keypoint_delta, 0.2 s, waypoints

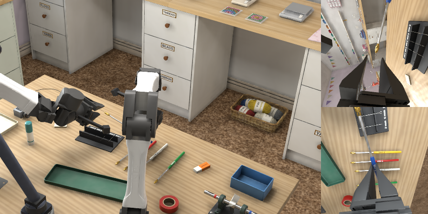R -61 1063 1439, -8 99 12, 41 -8 91, 8. L -180 1021 1482, 37 28 88, -43 90 -11, 34. Camera 1978, 2 56 83, 100 -3 0

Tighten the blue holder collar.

R500500500503499507497501493 L486491515526517478524527481
